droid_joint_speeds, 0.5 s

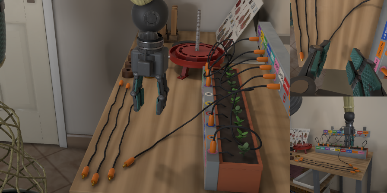R joints 143 16 -11 118 -17 -23 112, 616 -399 173, 0 0 -100, 90 -43 0, 46. Torso joints 708. Base. Camera 494 -1295 642, 11 89 -45, 99 -12 0

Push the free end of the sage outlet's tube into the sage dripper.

[-0.16, -0.04, -0.08, 0.18, 0.27, 0.35, 0.29, 0.59, 0.000, 0.000, 0.000, 0.000]
